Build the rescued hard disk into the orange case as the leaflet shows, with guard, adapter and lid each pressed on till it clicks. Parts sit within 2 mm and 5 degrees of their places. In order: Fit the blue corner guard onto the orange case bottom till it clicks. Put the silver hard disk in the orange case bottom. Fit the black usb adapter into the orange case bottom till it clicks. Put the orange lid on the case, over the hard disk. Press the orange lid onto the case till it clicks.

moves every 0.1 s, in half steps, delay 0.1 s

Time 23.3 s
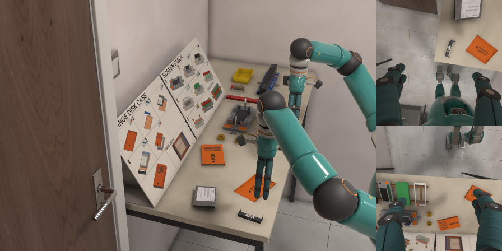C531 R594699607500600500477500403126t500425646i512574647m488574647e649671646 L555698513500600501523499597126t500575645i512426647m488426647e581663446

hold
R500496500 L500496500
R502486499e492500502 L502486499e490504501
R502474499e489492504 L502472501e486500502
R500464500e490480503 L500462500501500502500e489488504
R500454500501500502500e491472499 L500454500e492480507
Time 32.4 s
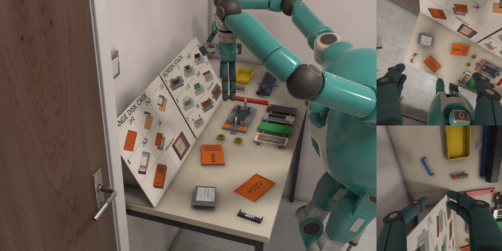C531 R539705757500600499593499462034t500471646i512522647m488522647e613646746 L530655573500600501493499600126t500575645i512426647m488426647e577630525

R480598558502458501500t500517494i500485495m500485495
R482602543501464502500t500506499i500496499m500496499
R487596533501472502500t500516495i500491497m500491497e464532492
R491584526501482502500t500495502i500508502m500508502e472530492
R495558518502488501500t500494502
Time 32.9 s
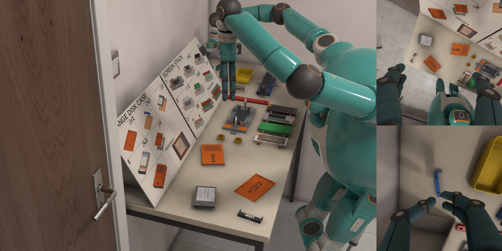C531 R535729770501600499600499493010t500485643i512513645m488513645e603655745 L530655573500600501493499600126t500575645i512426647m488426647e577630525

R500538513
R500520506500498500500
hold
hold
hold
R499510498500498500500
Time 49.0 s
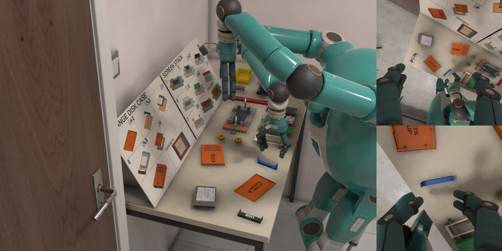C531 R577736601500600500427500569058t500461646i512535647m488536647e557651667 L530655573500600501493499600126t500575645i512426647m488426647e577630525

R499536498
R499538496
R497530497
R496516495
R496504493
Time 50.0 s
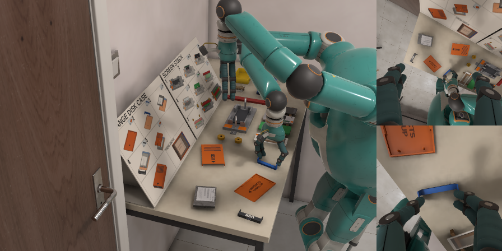C531 R575742598500600500428500569057t500462646i512536647m488536647e557655664 L530655573500600501493499600126t500575645i512426647m488426647e577630525

R489494485
R488496483
R488496483
R493490490
R497482497
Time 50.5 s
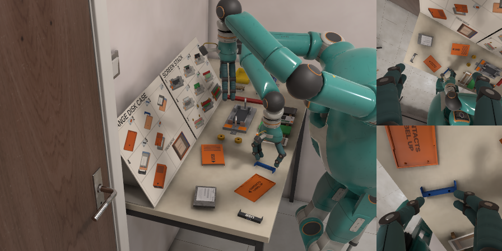C531 R572741594500600500428500570057t500462646i512536647m488536647e557656661 L530655573500600501493499600126t500575645i512426647m488426647e577630525

R500486500
hold
hold
R498500501500514500500t500504500i500496500m500495500
R498500501500530500500t500512500i500488500m500488500e501492498
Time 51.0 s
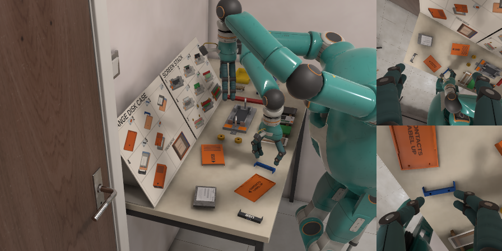C531 R572738593500600500428500569057t500462646i512536647m488536647e557654661 L530655573500600501493499600126t500575645i512426647m488426647e577630525

R498500499500550500500t500513500i500488500m500488500
R499500498500566500500t500513500i500488500m500488500
R499500498500576500500t500504499i500497500m500496499
R498500499500582500500t500504500i500497500m500497500
R498502499500584500500t500504499m500498499
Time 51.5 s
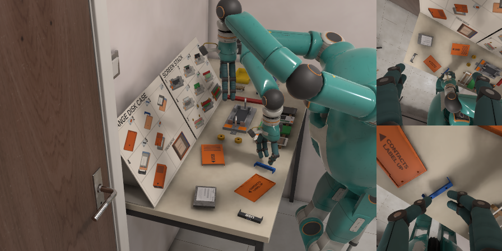C531 R572738593500600500471500596028t500477646i512523647m488522647e557653661 L530655573500600501493499600126t500575645i512426647m488426647e577630525

R498502499500582500500t500507498i500495499m500495499
R498500499500578500500t500502500i500498500m500498500e503490495
R498500499500574500500t500498500
R498500499500556500500t500497501
R499500498500536500500
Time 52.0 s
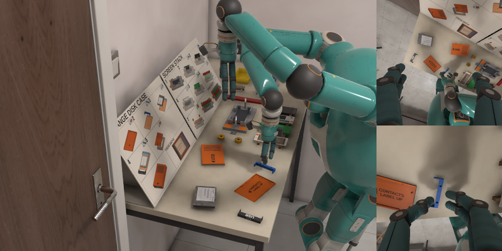C531 R571738593500600500544500590022t500481645i512520646m488519646e558651660 L530655573500600501493499600126t500575645i512426647m488426647e577630525

R499500498500518500500
R500500500500506500500
hold
hold
R500510500
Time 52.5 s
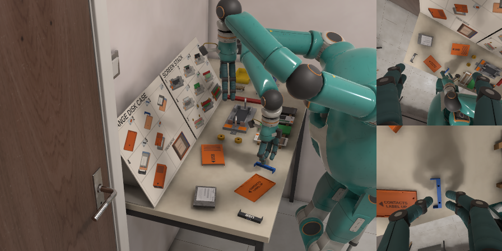C531 R571738592500600500559500581024t500479645i512520647m488520647e558651660 L530655573500600501493499600126t500575645i512426647m488426647e577630525

R500522500
R500528500
R498526501
R501522502
R502514501
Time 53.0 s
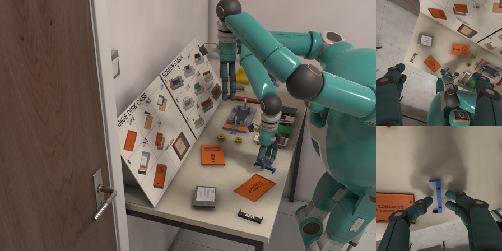C531 R571743592500600500559500581024t500479645i512520647m488520647e557654659 L530655573500600501493499600126t500575645i512426647m488426647e577630525

R500506500
hold
hold
R500502500t500504500i500496500m500496500
Rt500505500i500495500m500495500
Ri500495500m500495500
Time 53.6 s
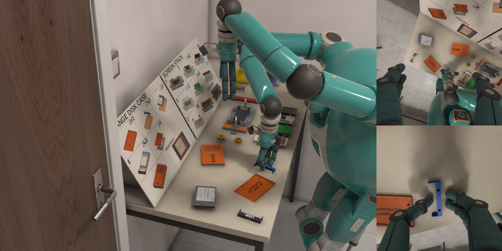C531 R571745593500600500559500581021t500481645i512519647m488518647e557656659 L530655573500600501493499600126t500575645i512426647m488426647e577630525

Rt500505500i500495500m500495500
Rt500505500i500495500m500495500
Rt500505500i500495500m500495500
Rt500505500i500495500m500495500
Rt500505500i500495500m500495500
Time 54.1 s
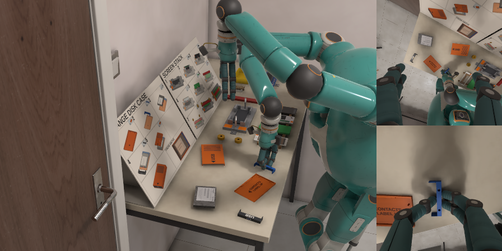C531 R571745592500600500559500581008t500487646i512512647m488511647e557656659 L530655573500600501493499600126t500575645i512426647m488426647e577630525

Rt500502499i500499499m500499499
R501504502500500500500t500506497i500496498m500496498
Rt500510495i500493496m500493496
Rt500512494i500491496m500491496
hold
R500498500t500511495
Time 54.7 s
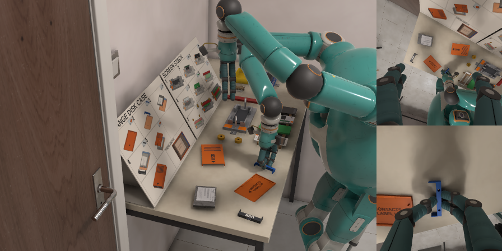C531 R571745593500600500559500581005t500488645i512510646m488510646e557656659 L530655573500600501493499600126t500575645i512426647m488426647e577630525

R500492500
R499476496
R498462488500502500500
R495452464500506500500
R490456440500510500500
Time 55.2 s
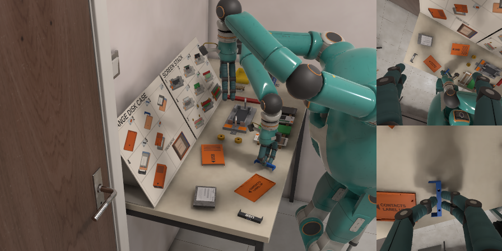C531 R570741591500600500559500581004t500489645i512510646m488510646e558653659 L530655573500600501493499600126t500575645i512426647m488426647e577630525

R487486431500512500500
R488518433500512500500
R492530452500508500500
R494526475
R497516490
